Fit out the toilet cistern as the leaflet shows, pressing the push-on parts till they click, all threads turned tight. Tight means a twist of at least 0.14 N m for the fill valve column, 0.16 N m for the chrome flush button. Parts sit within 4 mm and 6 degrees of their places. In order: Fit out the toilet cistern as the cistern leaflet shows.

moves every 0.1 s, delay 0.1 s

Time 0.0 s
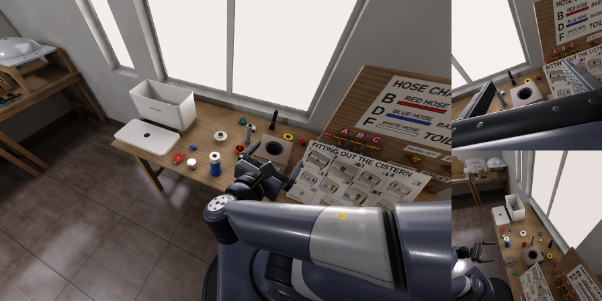C551 R538593320561515578579497439110e560529249

hold
B501502499
B503508495
B506517490
B509526486
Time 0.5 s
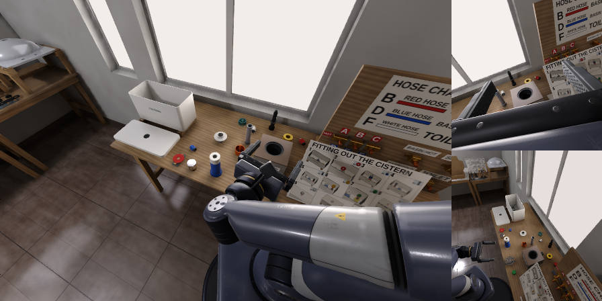C551 R537593320561515578579497439110e561529249

B512534482
B515540478
B517547473
B519553470
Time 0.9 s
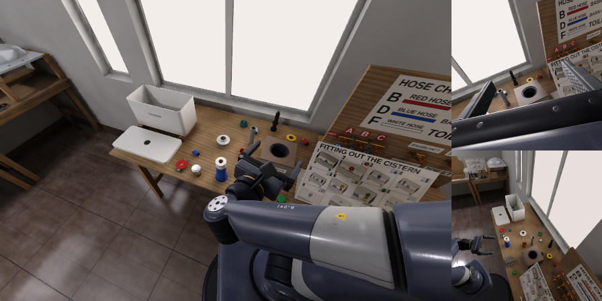C551 R537593320561515578579497439110e562529249

B521557468
R500500501 B523559466
B525563464
B525565463
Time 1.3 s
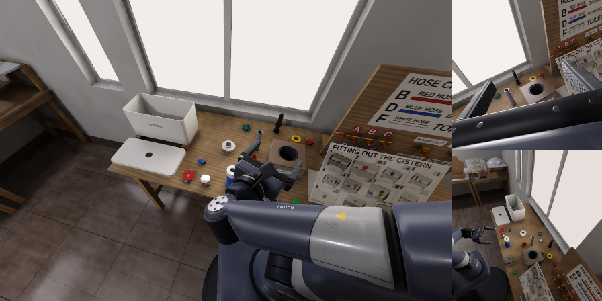C551 R538593320561515578579497439110e564529249

B525565463
B524564464
B524563464
B523559466
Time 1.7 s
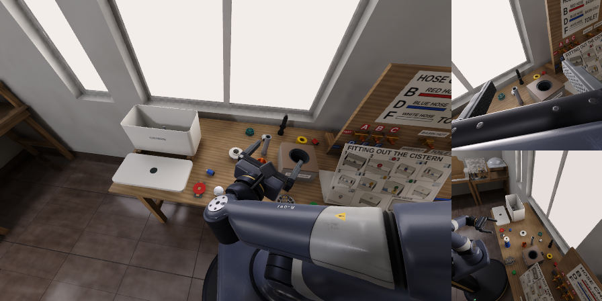C551 R538593320561515578579497439110e564529249

B521555469
B519551472
B516545475
R501500500 B514538478
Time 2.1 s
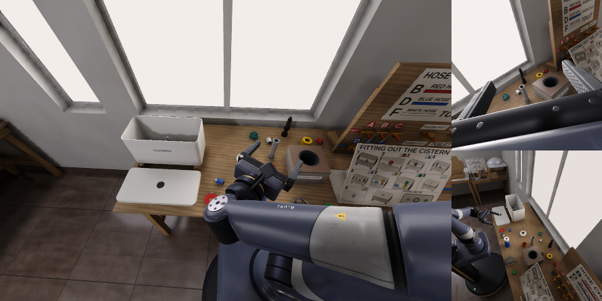C551 R538593320561515578579497439110e563529249

B511530482
B508522488
B505514492
hold
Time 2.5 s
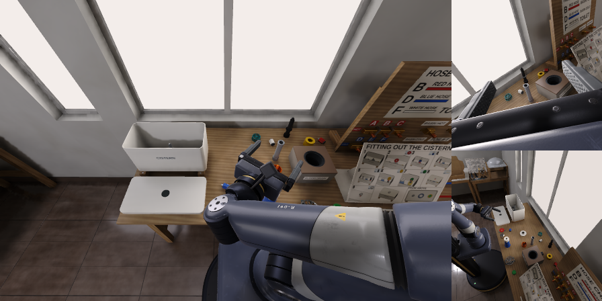C551 R538593320561515578579497439110e562529249

hold
hold
hold
hold
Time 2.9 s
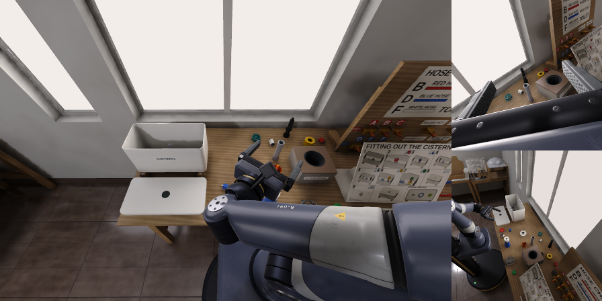C551 R538593320561515578579497439110e560529249

hold
R499509499496509516469
R497518498491518531500
R494522497490523535500
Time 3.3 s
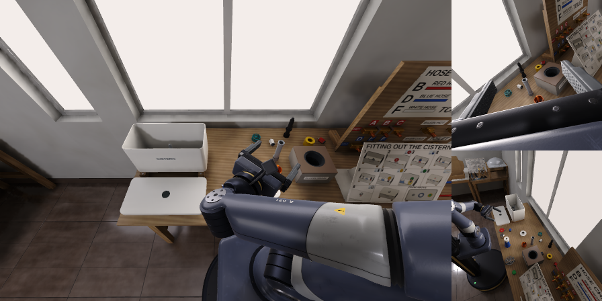C551 R537595320565528571573507432103e560529249

R492525497490525534500
R490525497491526532500
R489525496492527531500
R488524496494527530500
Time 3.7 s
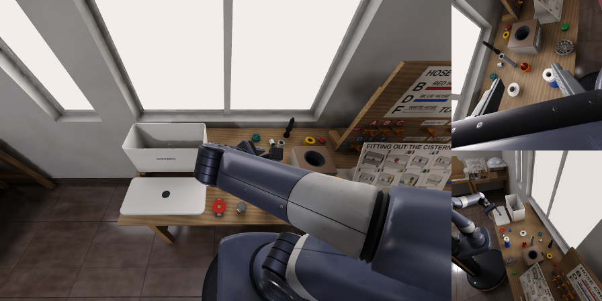C551 R533606318561569539532523408079e555528246

R487523497494529530500
R487523497494530529500
R486522498495531527500
R485521498495532526500
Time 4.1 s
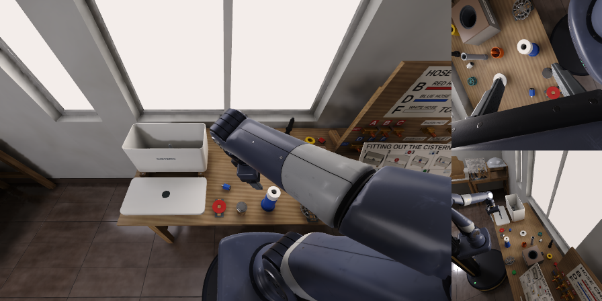C551 R527616317536593510479518404079e548527246

R484521498495533526500
R484520499495534525500
R484519500494535524500
R485518500493536523500
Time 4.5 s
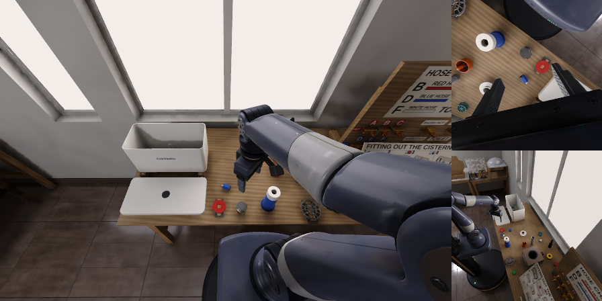C551 R520625316498600493431494428079e542526249

R485518500492536521500
R485517501491536520500
R485517502490537519500
R485517503489537518500
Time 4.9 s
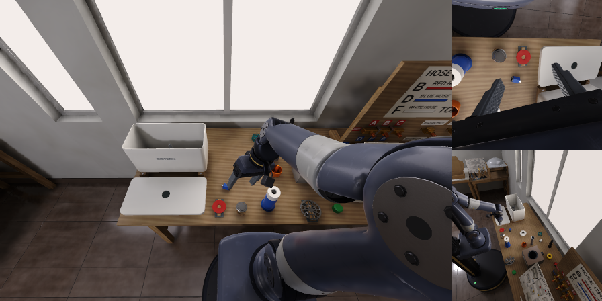C551 R513633317462592492411462477079e540526255

R486516504488536517500
R487516504487536515500
R488516504486535514500
R488517504485534512500
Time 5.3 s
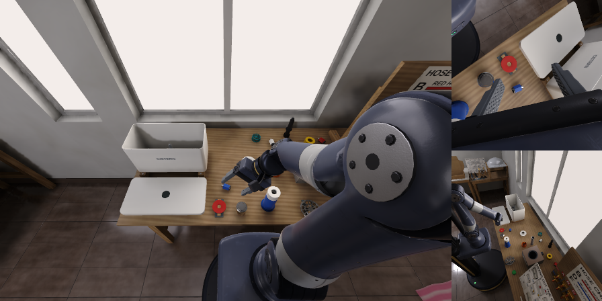C551 R507640319440580503425442533079e540526265

R489517504484533511500
R490517504484530509500
R490518504484529507500
R490519503484527505500
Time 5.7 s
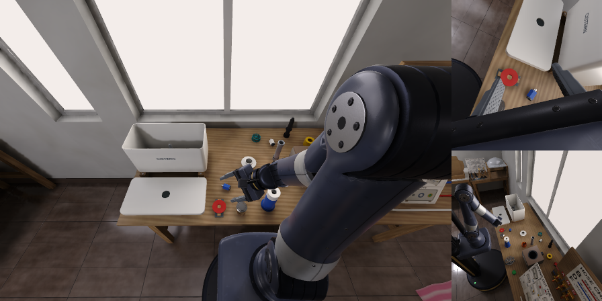C551 R502648321433572516461447576079e540528277

R491519503485526504500
R492519503486524502500
R492519503485523501500
R491521503485523500500
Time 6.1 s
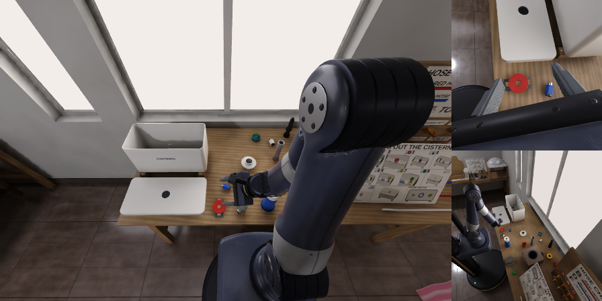C551 R498657322437574525497466594079e537531288

R491525503486522498500
R491532503485521497500
R491538503484521496500
R494538503485522495500
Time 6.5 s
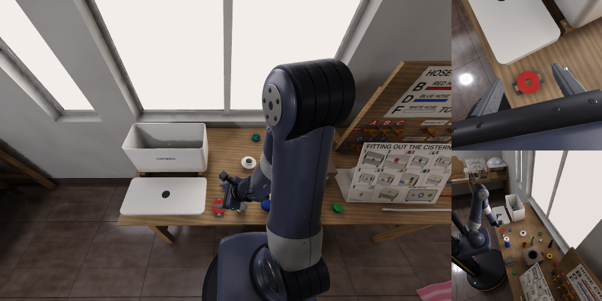C551 R494670323448582526528488595079e528537299

R497532501487521494500
R499518500492513496500
hold
hold
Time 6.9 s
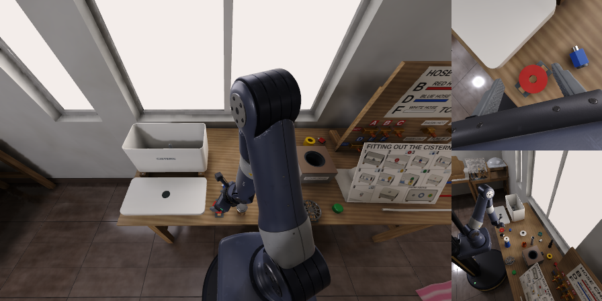C551 R493681324459588523550500587079e517545309

hold
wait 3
R502499500
hold
hold
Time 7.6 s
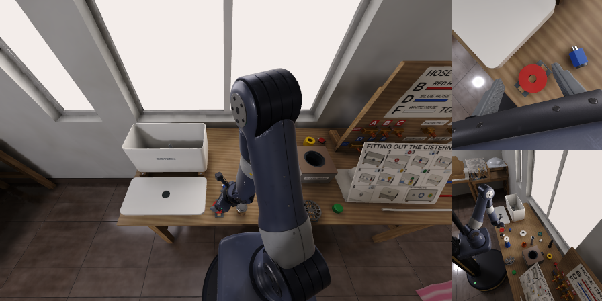C551 R493681324459588523550500587079e517545309

hold
R503513499
R505527499
R503531500
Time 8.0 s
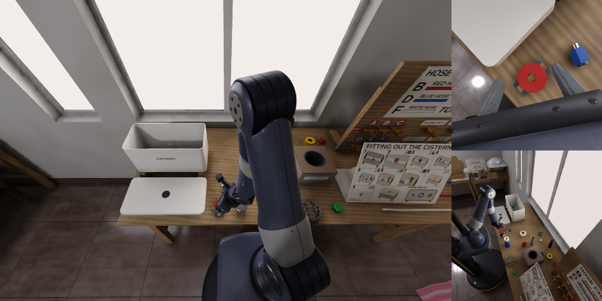C551 R494685324459588523550500587079e516547312

R501527500501501500500
R499524500
R498520500500500500500
R499511501
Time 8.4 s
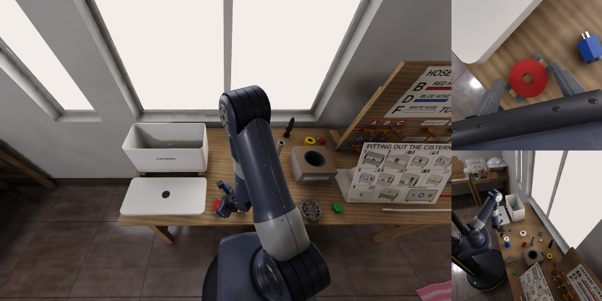C551 R494696324460588524550500586079e511561324

hold
hold
R501500499500500500479
hold
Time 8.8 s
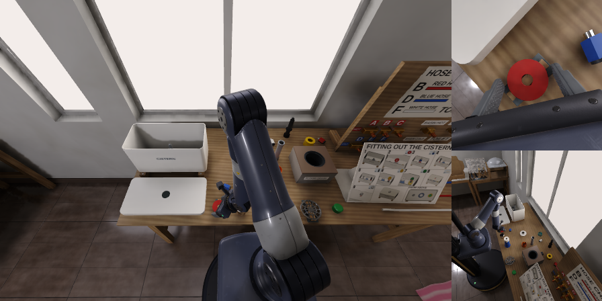C551 R493698324460588524550500586079e510564326

hold
hold
hold
hold
hold
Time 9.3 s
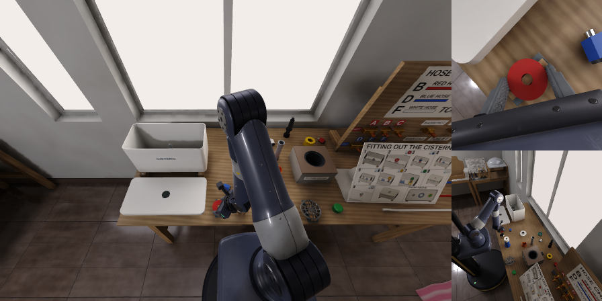C551 R494698324460588523550500587061e510564326

R500499500500500500496
hold
hold
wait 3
R501484499
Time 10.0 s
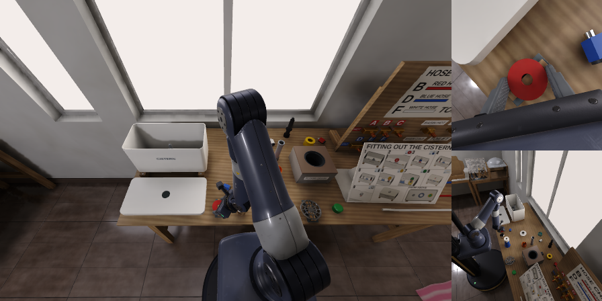C551 R493698324460588523550500587061e510564326

R501468500
R500456500
R497452501
R493457505500498500500
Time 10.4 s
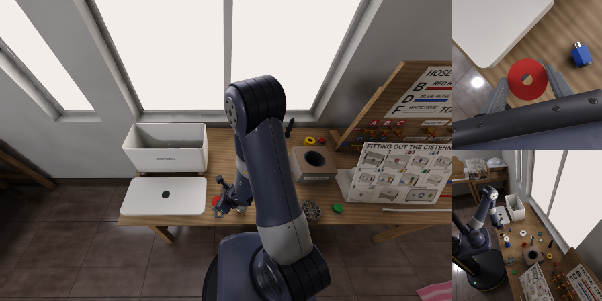C551 R493684324460588524550500586061e514551315

R489464509499497500500
R487469512499498500500
R485472514500497500500
R483474516500497500500
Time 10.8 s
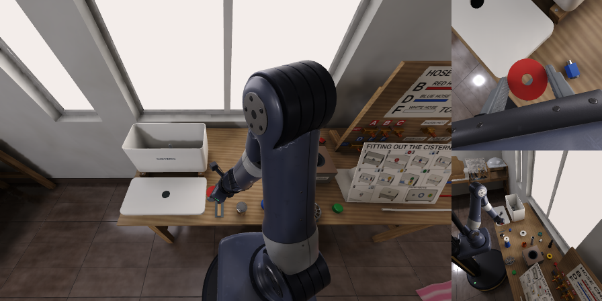C551 R488668329459588522547500588061e521536297

R481474518499497500500
R477470521499496500500
R475466524500495499500
R474466525500495499500
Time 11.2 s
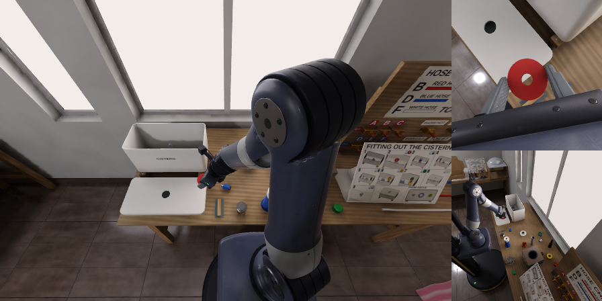C551 R478656338457588520542500591061e523533288

R472468527500495500500
R471470530500495500500
R469474531500495500500
R468479533500495500500
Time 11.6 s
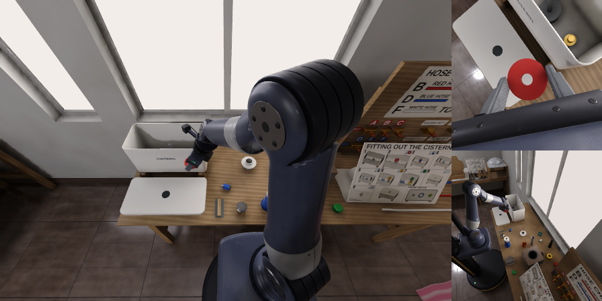C551 R465642351457589516535500594061e522532287

R467483536500495500500
R467488537500495501500
R467492537500495501500
R467495538501495501500
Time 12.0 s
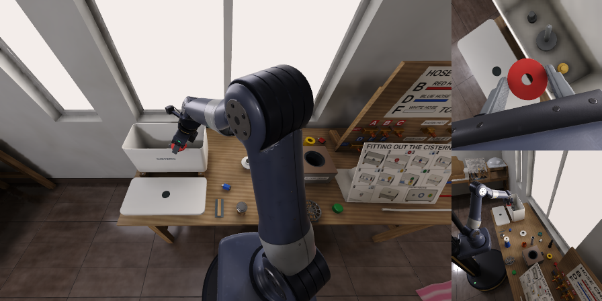C551 R451636366456589512527500596061e515538297

R467500538501495501500
R468507537501496501500
R471516534500496500500
R480530525500497501500
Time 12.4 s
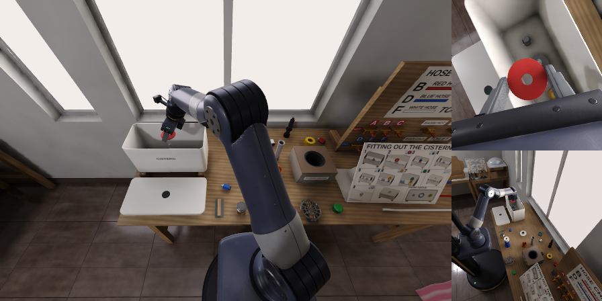C551 R436638383455589509520500598061e506551310

R488539515501498501500
R495537506
R499527500
R501514499
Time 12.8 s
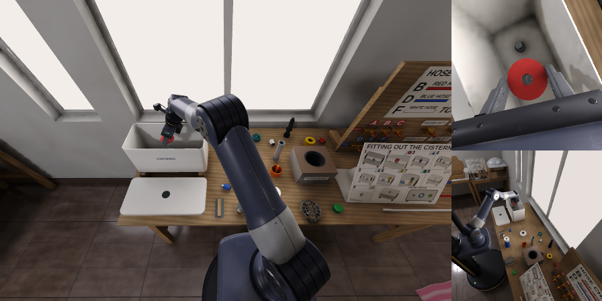C551 R431653389454589508517500598061e499564320

hold
hold
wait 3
R502498498
hold
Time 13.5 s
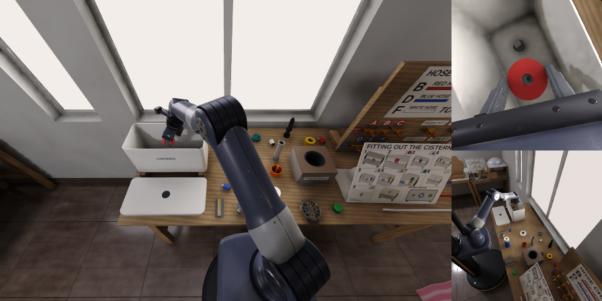C551 R431655389454589509518500598061e499565321

hold
hold
R500508499
R500516499
R500517499
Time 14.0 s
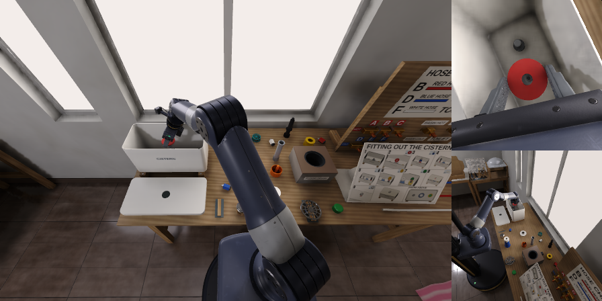C551 R431656389454589509518500598061e498566321

R501513499
R501517499
R501523499
R501528499
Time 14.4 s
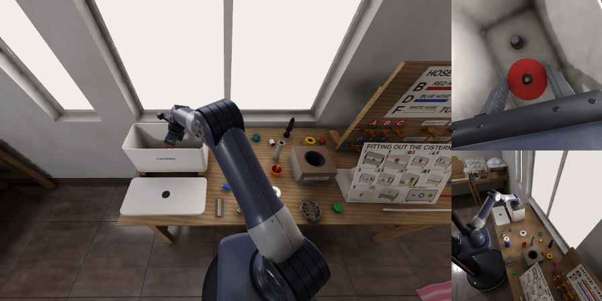C551 R431664389454589509518500598061e497569323

R501531499
R501532499500500500504
R501529499
R501523499
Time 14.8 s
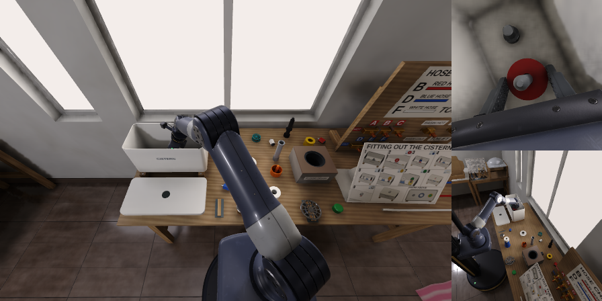C551 R431678389455589508518500598062e495577326

R501516499
R501507500
R501501500500500501504
hold
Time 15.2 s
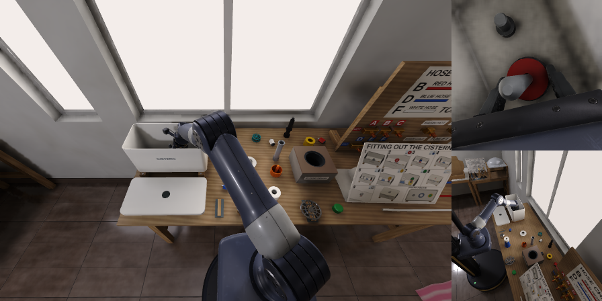C551 R431685389455589508518500598063e494581328

hold
hold
hold
R500500499500500500513
hold
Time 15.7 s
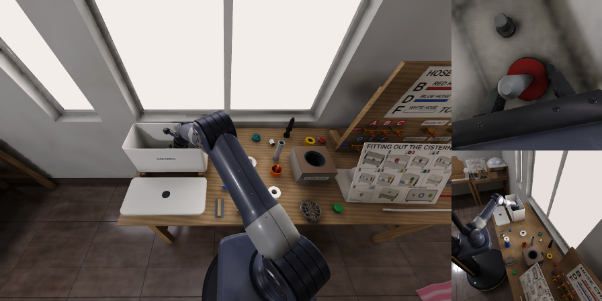C551 R431685389454588508518500598063e494581328

hold
hold
hold
hold
R501483499
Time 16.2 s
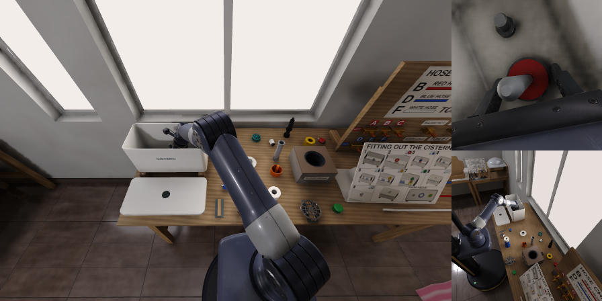C551 R431686389454588508518500598076e494582328

R501466500
R501453500
R502450499
R501446499
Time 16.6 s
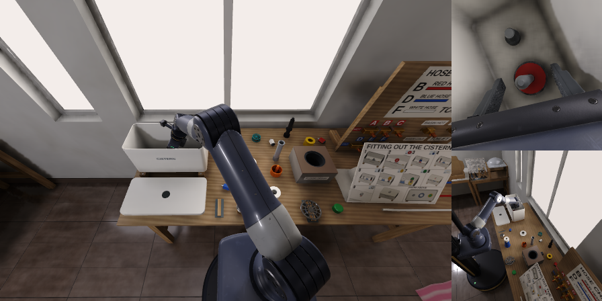C551 R431671389454588508518500598076e496574325

R501446499
R502445499
R505448497500501499497
R517457491501503500500
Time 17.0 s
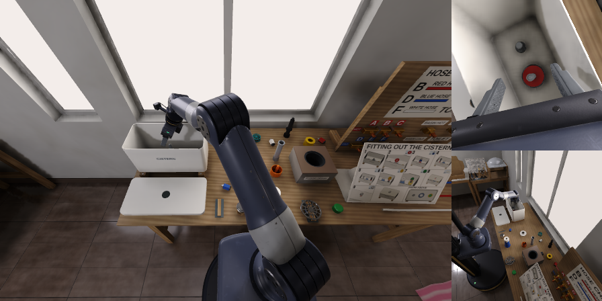C551 R432647389454588508518500598076e500563319

R531470483502504500500
R542484478503506501500
R546495476503507501500
R548501475504508501500
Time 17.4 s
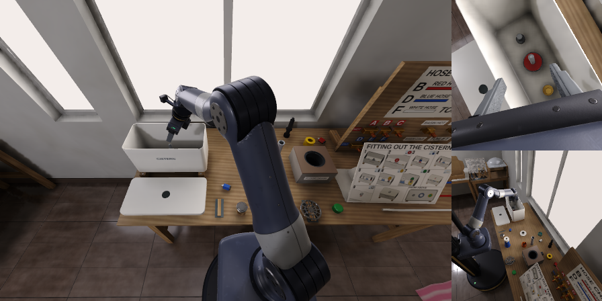C551 R446637382454588515525497597073e509549309

R548501475504508501500
R548501475504507501500
R548501475504507501500
R548501475503507500500
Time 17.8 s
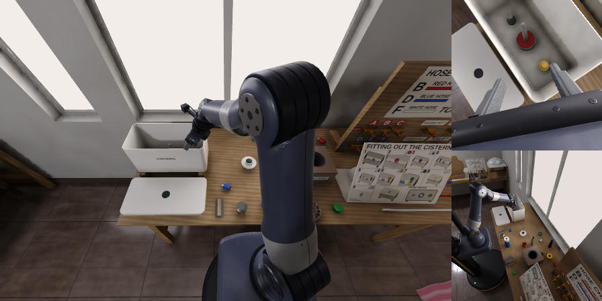C551 R466638371455585526537491593073e520537297

R548502475501507500500
R547502475500506500500
R548503475500505500500
R548503475500505500500
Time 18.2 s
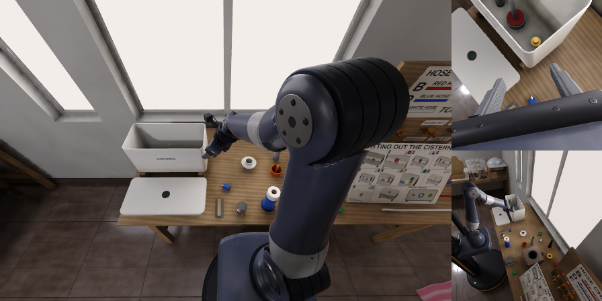C551 R487638360457585532546489588073e530531285

R548502475499506500500
R548502475499506500500
R549503475499506500500
R548503475499505499500
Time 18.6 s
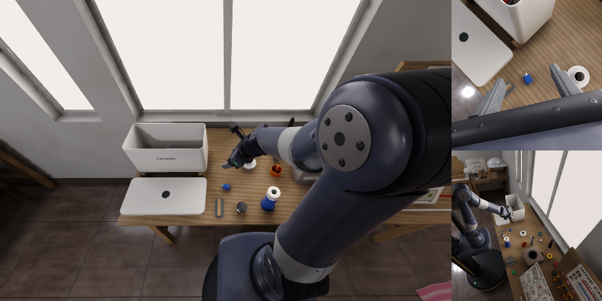C551 R508640349460584536554490584073e537527274

R547503475499505499500
R548503474498505500500
R548504474497504501500
R549504474496504501500
